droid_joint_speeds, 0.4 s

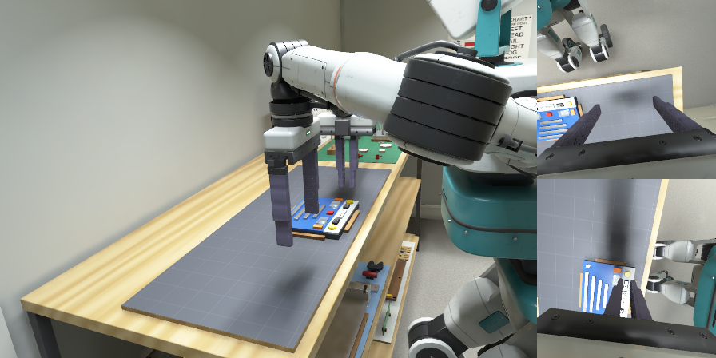R joints 96 28 -79 117 101 -99 10, 349 -70 86, 1 1 -100, -99 16 -1, 16. L joints 120 58 -102 113 -70 97 -134, 398 261 128, 0 0 -100, 15 99 0, 120. Torso joints 233. Base. Camera 258 874 408, 28 -91 -31, -96 -27 -8

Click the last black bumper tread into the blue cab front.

[0.09, 0.93, 0.19, 0.40, 0.27, -0.17, -0.46, 0.53, 0.00, 0.00, 0.00, 0.00, 0.00, 0.00, 0.00, 0.06, 0.000, 0.000, 0.000, 0.000]
